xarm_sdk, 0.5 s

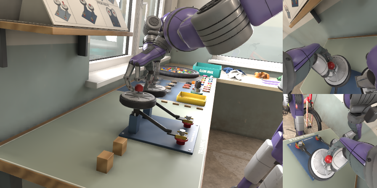R 457 -76 168, 1 0 -100, -36 93 0, 38, tips 15 20 124, 23 73 125, 6 74 125, -10 40 66. L 458 73 170, 0 -1 -100, -68 -73 1, 38, tips 15 -20 125, 24 -73 125, 7 -73 125, -10 -41 66. Base. Camera 231 756 349, 29 -92 -27, -94 -33 10
right.set_servo_cartesian([456.7, -75.5, 168.2, -179.9, 0.3, -158.9])
right.set_gripper_position(336)
right.move_thumb(15.0, 20.4, 124.3)
right.move_index(23.5, 73.0, 125.2)
right.move_middle(6.4, 73.7, 125.1)
right.move_ring(-10.0, 40.4, 65.8)
left.set_servo_cartesian([457.7, 73.1, 169.9, 179.7, -0.3, -42.9])
left.set_gripper_position(338)
left.move_thumb(15.4, -20.1, 124.6)
left.move_index(23.5, -73.4, 125.3)
left.move_middle(6.7, -73.0, 125.3)
left.move_ring(-9.8, -40.5, 65.6)
base.move(0.0, 0.0, 0.0)

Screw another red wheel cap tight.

right.set_servo_cartesian([455.6, -75.6, 168.4, -179.7, -0.3, -152.1])
right.set_gripper_position(315)
right.move_thumb(15.0, 22.9, 124.3)
right.move_index(23.5, 70.5, 125.3)
right.move_middle(6.4, 71.2, 125.1)
right.move_ring(-10.0, 40.6, 65.7)
left.set_servo_cartesian([456.2, 72.9, 169.2, 180.1, 0.5, -36.5])
left.set_gripper_position(315)
left.move_thumb(15.3, -23.2, 124.6)
left.move_index(23.5, -70.8, 125.3)
left.move_middle(6.7, -70.6, 125.3)
left.move_ring(-9.8, -40.5, 65.1)
